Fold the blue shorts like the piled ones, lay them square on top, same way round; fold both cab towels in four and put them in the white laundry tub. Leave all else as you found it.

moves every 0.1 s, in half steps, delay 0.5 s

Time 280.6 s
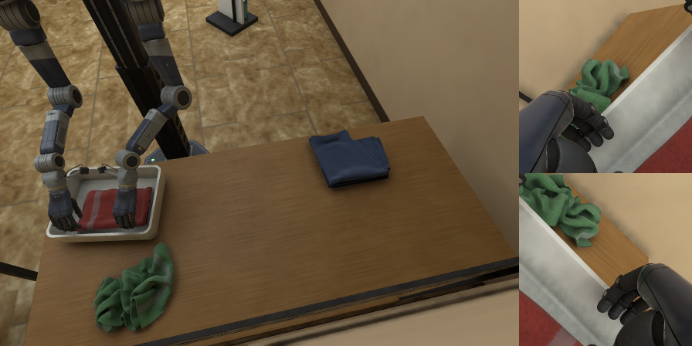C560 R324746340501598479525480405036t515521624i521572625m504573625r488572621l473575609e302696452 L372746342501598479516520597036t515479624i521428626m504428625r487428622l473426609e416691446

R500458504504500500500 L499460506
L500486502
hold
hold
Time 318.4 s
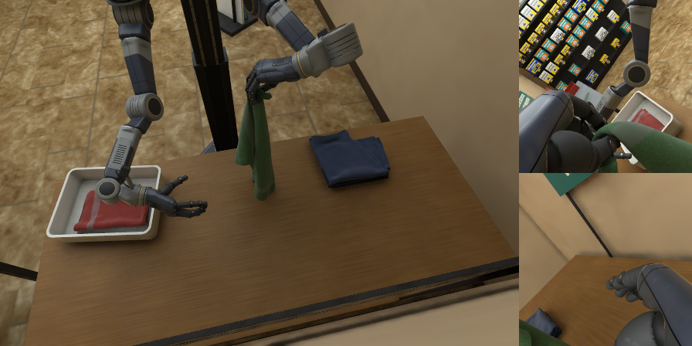C560 R446691344575534557560500420096t515488623i521606624m504606625r487607622l472602604e401669412 L498629381466593490592531477000t526443620i520426625m505456624r487444622l472442609e541638434

hold
L498498504
hold
R498498504
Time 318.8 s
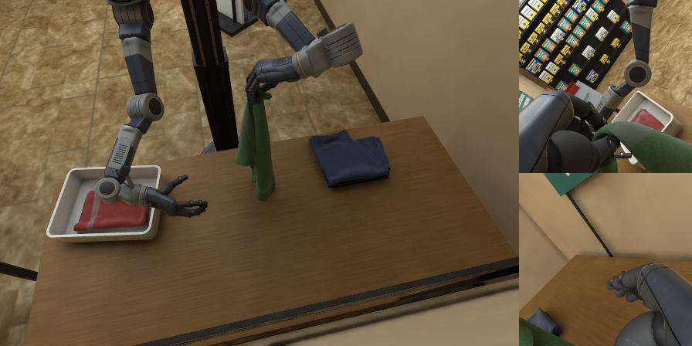C560 R446691344575534557560500420096t515488623i521606624m504606625r487607622l472602604e401669412 L498629381466593490592531477000t526443620i520426625m505456624r487444622l472442609e541638434

hold
hold
hold
hold
hold
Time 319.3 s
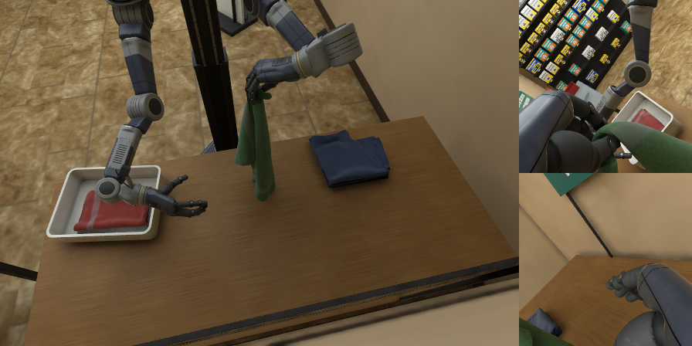C560 R446691344575534557560500420096t515488623i521606624m504606625r487607622l472602604e401669412 L497628381466593490592531477000t526443620i520426625m505456624r487444622l472442609e541638434

hold
hold
hold
Rl500502499
hold
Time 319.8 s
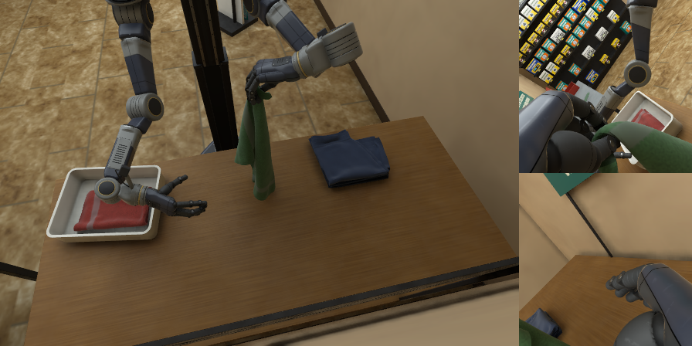C560 R445691344575534557560500420096t515488623i521606624m504606625r487607622l472602603e401669412 L497629382466593490592531477000t526443620i520426625m505456624r487444622l472442609e541638434

hold
hold
hold
hold
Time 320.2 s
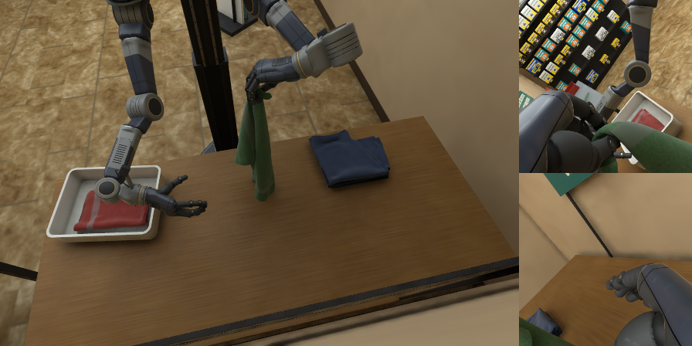C560 R445691344575534557560500420096t515488623i521606624m504606625r487607622l472602603e401669412 L497628382466593490592531477000t526443620i520426625m505456624r487444622l472442609e541638434

hold
hold
hold
hold
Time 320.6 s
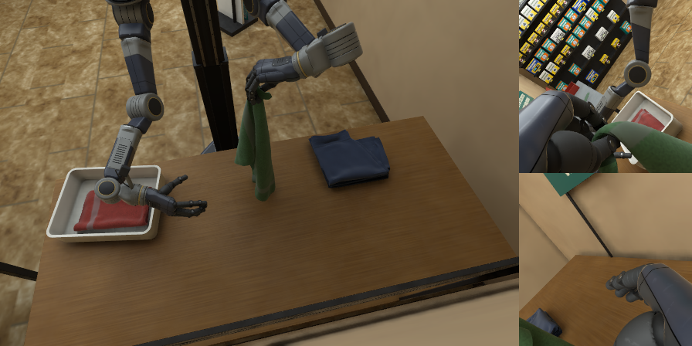C560 R445691344575534557560500420096t515488623i521606624m504606625r487607622l472604602e401669412 L497628382466593490592531477000t526443620i520426625m505456624r487444622l472442609e541638434

hold
hold
hold
hold
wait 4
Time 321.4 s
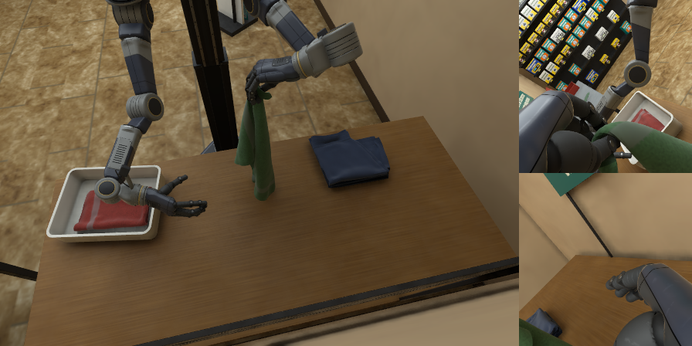C560 R445691344575534557560500420096t515488623i521606624m504606625r487607622l472604602e401669412 L497628382466593490592531477000t526443620i520426625m505456624r487444622l472442609e541638434

hold
hold
hold
hold
hold
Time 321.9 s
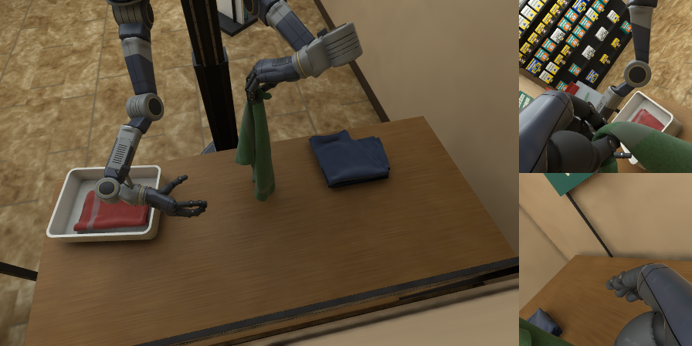C560 R445691344575534557560500420096t515488623i521606624m504606625r487607622l472604602e401669412 L497628382466593490592531477000t526443620i520426625m505456624r487444622l472442609e541638434

hold
hold
hold
hold
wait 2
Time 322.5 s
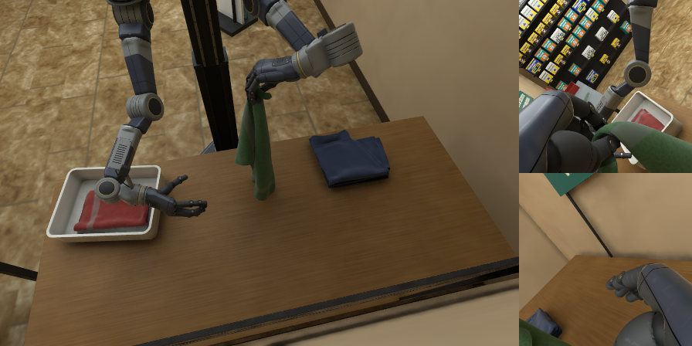C560 R445691344575534557560500420096t515488623i521606624m504606625r487607622l472604602e401669412 L497628382466593490592531477000t526443620i520426625m505456624r487444622l472442609e541638434

hold
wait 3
R518496520500496500500
R539494535500492500500
R547494542500490500500
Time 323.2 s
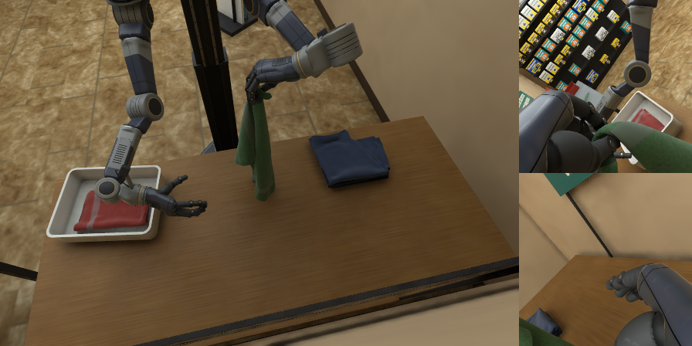C560 R445691344575534557560500420096t515488623i521606624m504606625r487607622l472604602e401669412 L497628382466593490592531477000t526443620i520426625m505456624r487444622l472442609e541638434

R547494542500490500500
R545494542500490500500
R543494542500490500500
R543494540500488500500
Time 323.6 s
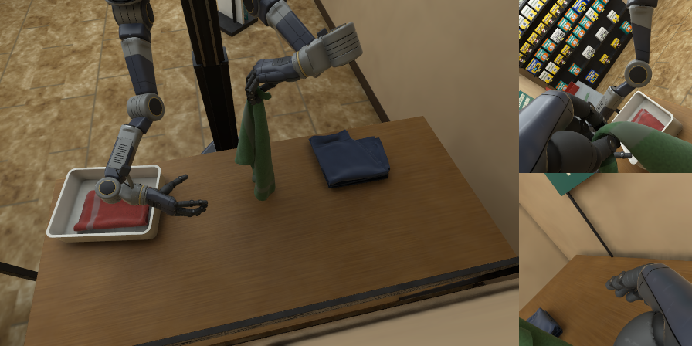C560 R447691346574535557561500421096t515488623i521606624m504606625r487607622l472604602e402670413 L497628381466593490592531477000t526443620i520426625m505456624r487444622l472442609e541638434

R543496540500490498500
R537498537502492498500
R531504537502494500500
R529506535500496500500
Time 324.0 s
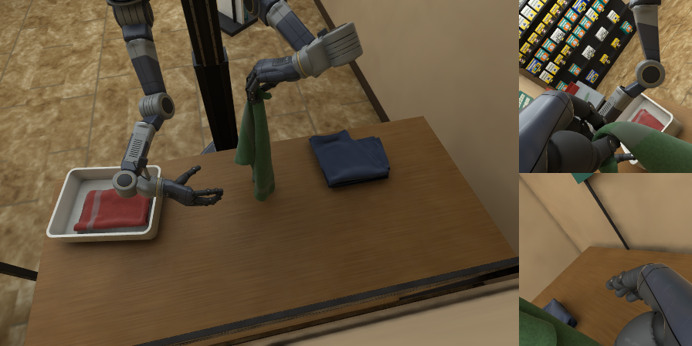C560 R457690355570535563567500426096t515488623i521606624m504606625r487607622l472604602e409675418 L498628382466593490592531477000t526443620i520426625m505456624r487444622l472442609e541638434

R527508532500496498500
R527506532500496498500
R529506535502496498500
R529506535502496498500
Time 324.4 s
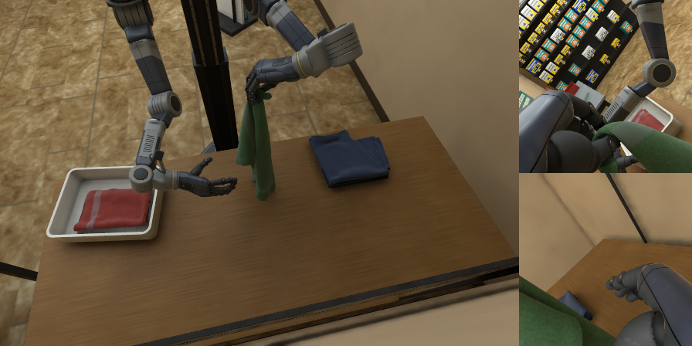C560 R467689363565534568572500431096t515488623i521606624m504606625r487607622l472604602e413678422 L498629382466593490592531477000t526443620i520426625m505456624r487444622l472442609e541638434

R527508532500496500500
R522506528
R516504523
R512502519
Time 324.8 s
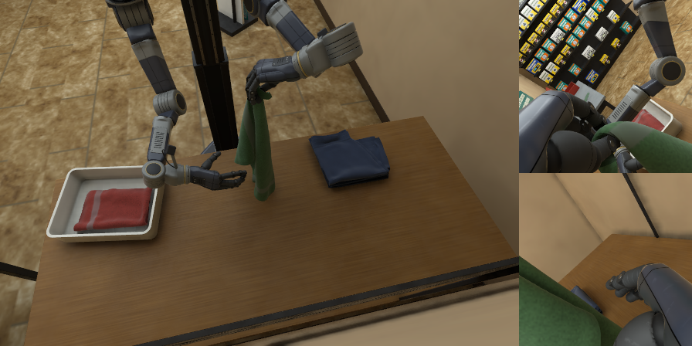C560 R473691369563534570575500433096t515488623i521606624m504606625r487607622l472604602e416681428 L498628382466593490592531477000t526443620i520426625m505456624r487444622l472442609e541638434

R512502519
hold
R499500506
hold
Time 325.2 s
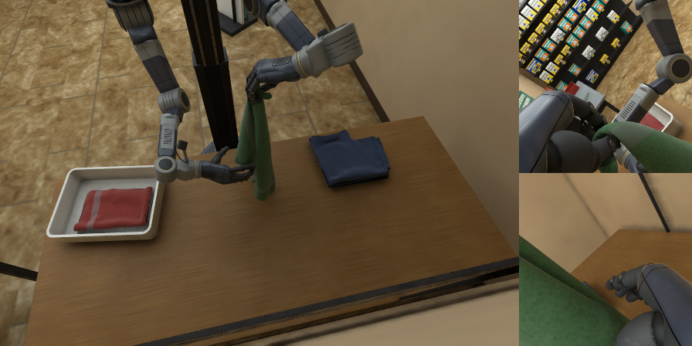C560 R480693377561533572577500436096t515488623i521606624m504606625r487607622l472604602e418684432 L498629382466593490592531477000t526443620i520426625m505456624r487444622l472442609e541638434

hold
hold
hold
R498498502
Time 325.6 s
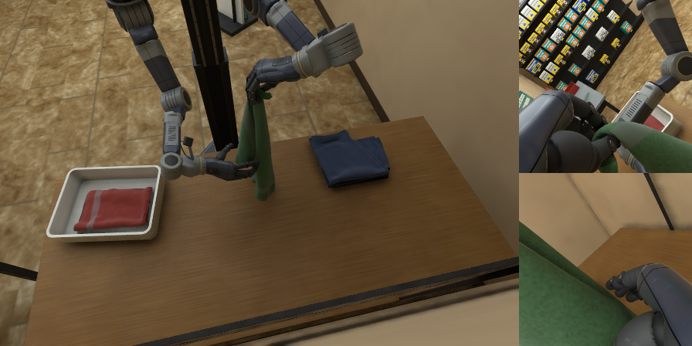C560 R483693380561533572576500436096t515488623i521606624m504606625r487607622l472604602e419685435 L498629382466593490592531477000t525443620i520426625m505456624r487444622l472442609e541638434

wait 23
Rt500511502i500495502m500495500r500495500l500497502
hold
Rt500509501m500495500r500496500l500497502
Rt500505500i500496500m500495500r500496500l500496502
Rt500504500i500496500m500495500r500496500l500496502
Rt500506500i500496500m500495500r500496500l500496502
Rt500506500i500496500m500495500r500496500l500495502
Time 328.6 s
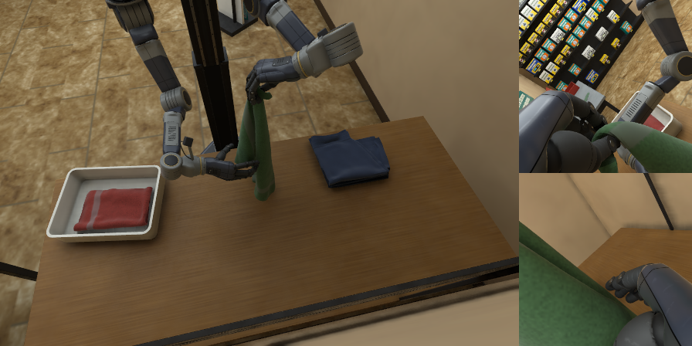C560 R483693380561533572576500436096t515490623i521605624m504605625r487606622l472604603e419685435 L498629382466593490592531477000t525443620i520426625m505456624r487444622l472442609e541638434

Rt500506500i500496500m500495500r500496500
Rt500506500i500497500m500495500r500496500l500496501
Ri500497500m500495500r500496500l500493501
Rt500504500i500497500m500495500r500496500l500492501
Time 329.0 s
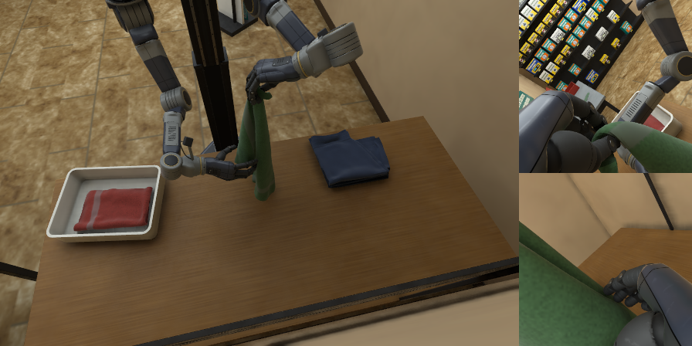C560 R483693380561533572576500436081t515502624i521598626m504597625r488599622l473597606e419685435 L498629382466593490592531477000t525443620i520426625m505456624r487444622l472442609e541638434

Rt500504500i500497500m500495500r500496500l500493501
Ri500497500m500495500r500496500l500494500
Rt500503500i500497500m500495500r500496500l500495500
Rt500503500i500497500m500495500r500495500l500495500
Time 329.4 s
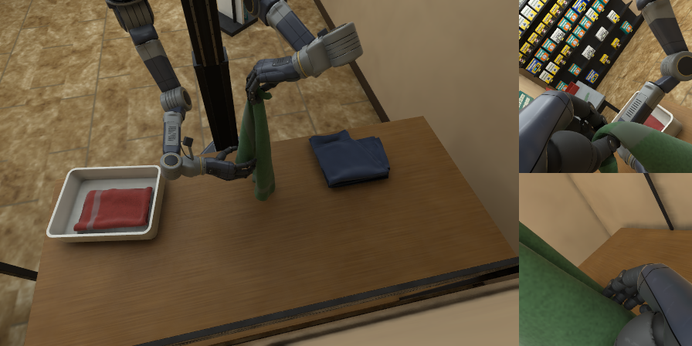C560 R483693380561533572576500436068t515509624i521593626m504591625r488594622l473591608e419685435 L498629382466593490592531477000t525443620i520426625m505456624r487444622l472442609e541638434

Rt500503500i500497500m500495500r500495500l500495500
Rt500503500i500497500m500495500r500495500l500495500
Rt500503500i500497500m500495500r500495500l500495500
Rt500503500i500496500m500495500r500495500l500495500
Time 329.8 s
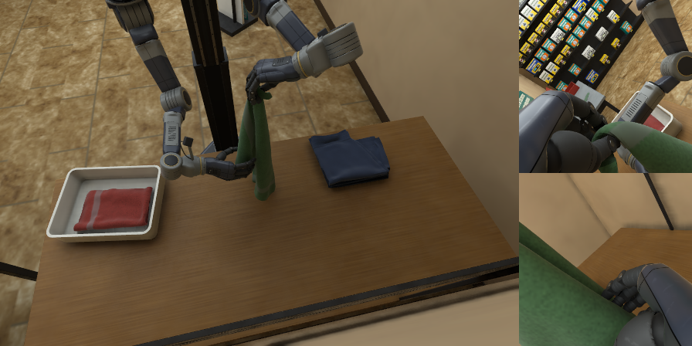C560 R483693380561533572576500436059t515513624i521590626m504585625r488589622l473582609e419685435 L498629382466593490592531477000t525443620i520426625m505456624r487444622l472442609e541638434

Rt500503500i500496500m500495500r500495500l500495500
Rt500503500i500496500m500495500r500495500l500495500
Rt500504500i500496500m500495500r500495500l500495500
Rt500504500i500495500m500495500r500495500l500495500
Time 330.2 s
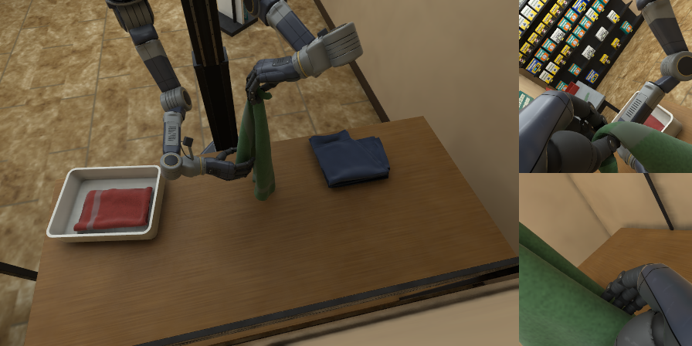C560 R483693380561533572576500436050t515517624i521585626m504578625r488583622l473575609e419685435 L498629382466593490592531477000t525443620i520426625m505456624r487444622l472442609e541638434

Rt500504500i500495500m500495500r500495500l500495500
Rt500504500i500494500m500495500r500495500l500495500
Rt500504500i500494500m500495500r500495500l500495500
Rt500504500i500494500m500495500r500494500l500495500
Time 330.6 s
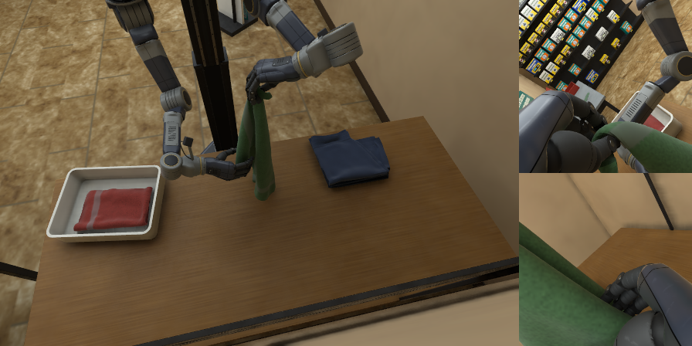C560 R483693380561533572576500436041t515520624i521581626m504572625r488576622l473569609e419685435 L498629382466593490592531477000t525443620i520426625m505456624r487444622l472442609e541638434

Rt500505500i500494500m500495500r500494500l500495500
Rt500505500i500493500m500495500r500494500l500495500
Rt500505500i500493500m500495500r500494500l500495500
Rt500505500i500493500m500495500r500494500l500495500
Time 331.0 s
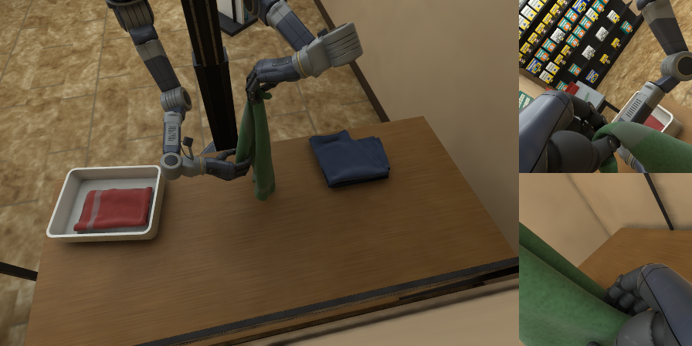C560 R483693380561533572576500436031t515524624i521575626m504566625r488571622l473563609e419685435 L498629382466593490592531477000t525443620i520426625m505456624r487444622l472442609e541638434

Rt500505500i500493500m500495500r500494500l500495500
Rt500505500i500493500m500494500r500494500l500495500
Rt500505500i500493500m500494500r500494500
Rt500506499i500493499m500494499r500494500
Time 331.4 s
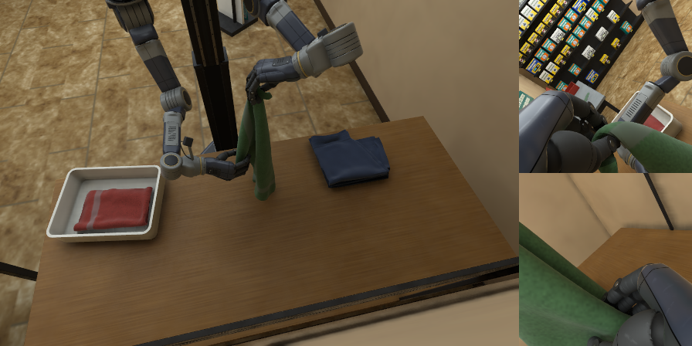C560 R483693380561533572576500436019t515530625i521567626m504560625r488563622l473557609e419685435 L498629382466593490592531477000t525443620i520426625m505456624r487444622l472442609e541638434

Rt500507499i500492499m500494499r500494500
Rt500504499i500492498r500495499
Ri500492498
Rt501515496i499492497m500495497
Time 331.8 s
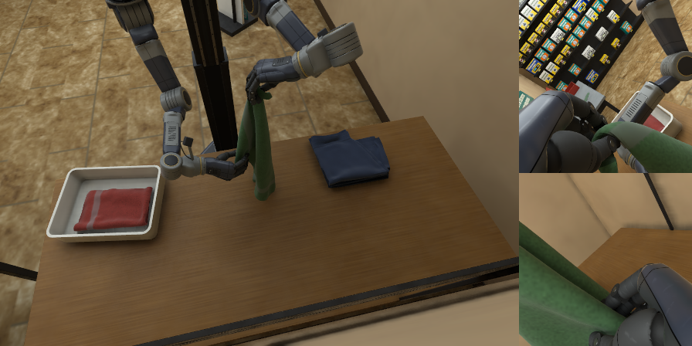C560 R483693380561533572576500436005t515535625i521557626m504553626r488555622l473550609e419685435 L498629382466593490592531477000t525443620i520426625m505456624r487444622l472442609e541638434

Rt502525491i498488495m501493496
Rt503533487i498484493m501491495
hold
hold
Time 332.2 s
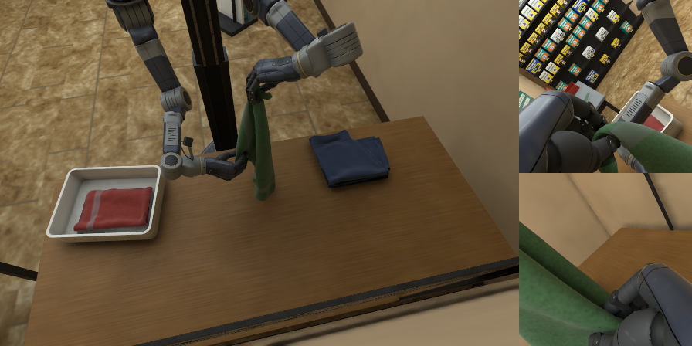C560 R483693380561533572576500436003t515533626i522552626m504550627r488547621l473549609e419685435 L498629382466593490592531477000t525443620i520426625m505456624r487444622l472442609e541638434

hold
hold
hold
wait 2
R491496493498502502500 L502498498500494500500e510492505
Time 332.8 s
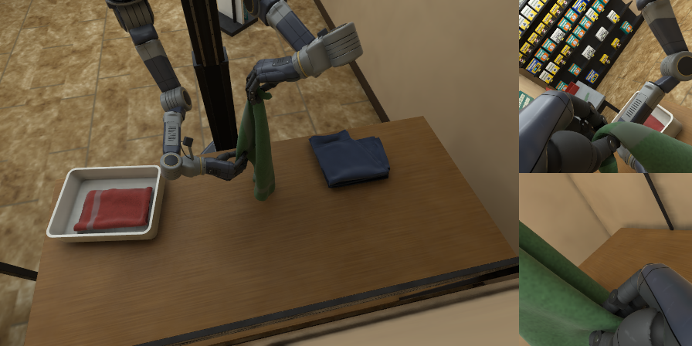C560 R483693380561533572576500436000t515536625i523553626m503550627r488547621l473549609e419685435 L498629382466593490592531477000t525443620i520426625m505456624r487444622l472442609e541638434

R483494487496506504500 L505500492500490500500e515490509
R479492484494510503500 L507500491500488500500e513492509
R479492484494510505500 L507498493500488502500e513494509
R479492482496510506500 L505498492500488502500
R481490482494510505500 L507500491500488502500
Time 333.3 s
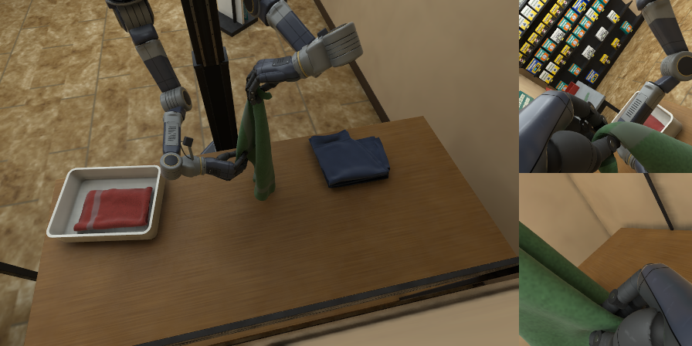C560 R483693380561533572576500436000t515536625i523553626m503550627r488547621l473549609e419685435 L498629382466593490592531477000t525443620i520426625m505456624r487444622l472442609e541638434

R480486480492510505500 L509500487500484502500
R480484478489512507500 L509500485502482502500
R480482476487512509500 L509500485502480502500
R478480476487512509500 L511498483502480504500
